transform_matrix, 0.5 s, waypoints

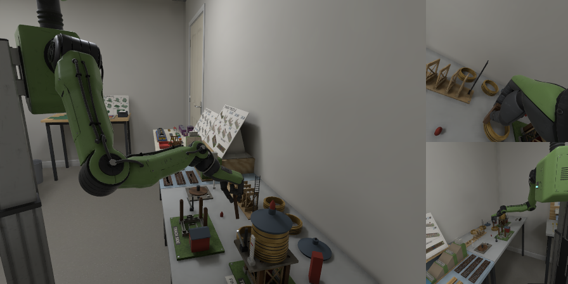R 456 -433 124, 17 -10 -98, 75 -63 20, 1, tips 16 36 124, 16 58 126, 7 45 63, -11 43 55. Base. Camera -102 -921 524, 65 71 -26, 74 -67 3
matrix: 0.639 0.750 0.175 0.456 0.769 -0.632 -0.098 -0.433 0.037 0.197 -0.980 0.124; gripper: 0.001; thumb: 0.016 0.036 0.124; index: 0.016 0.058 0.126; middle: 0.007 0.045 0.063; ring: -0.011 0.043 0.055
base: 0.000 0.000 0.000

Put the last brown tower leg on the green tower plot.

matrix: 0.543 0.835 0.090 0.337 0.840 -0.539 -0.063 -0.397 -0.004 0.110 -0.994 0.150; gripper: 0.000; thumb: 0.017 0.044 0.122; index: 0.017 0.050 0.123; ring: -0.010 0.043 0.056
